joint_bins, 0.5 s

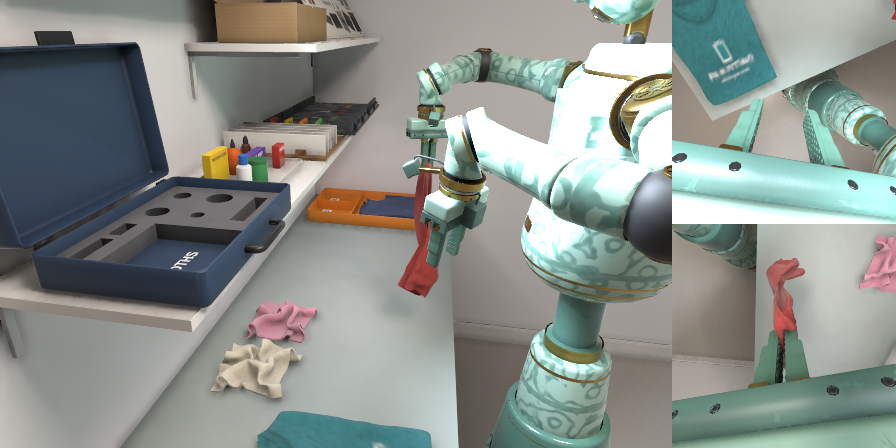R joints 99 50 -100 120 126 -102 -10, 373 -202 1282, 0 1 -100, 94 35 0, 5. L joints 59 75 -61 134 114 -99 53, 325 276 1257, 11 -17 -98, -57 -82 7, 45. Torso joints 603. Base. Camera 348 1017 1606, 20 -90 -38, -98 -22 0

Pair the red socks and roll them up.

128 130 128 125 129 125 123 10 93 114 134 146 52 208 107 105 128 128 128 128
